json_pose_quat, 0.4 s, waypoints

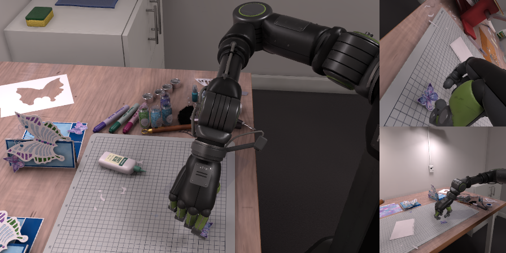R 437 -192 31, 7 -10 -99, 83 55 0, 13, tips 18 31 98, 20 70 98, 6 50 70, -12 46 64, -26 43 58. Camera 780 186 676, -50 -59 -63, -76 65 0
{"arm": {"position": [0.437, -0.192, 0.031], "rotation": [0.056, 0.471, 0.880, -0.028], "gripper": 0.013, "thumb": [0.018, 0.031, 0.098], "index": [0.020, 0.070, 0.098], "middle": [0.006, 0.050, 0.070], "ring": [-0.012, 0.046, 0.064], "little": [-0.026, 0.043, 0.058]}}

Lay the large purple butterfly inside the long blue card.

{"arm": {"position": [0.431, -0.190, 0.028], "rotation": [0.054, 0.511, 0.857, -0.029], "gripper": 0.031, "thumb": [0.018, 0.020, 0.098], "index": [0.019, 0.082, 0.097], "middle": [0.006, 0.050, 0.071], "little": [-0.026, 0.044, 0.057]}}
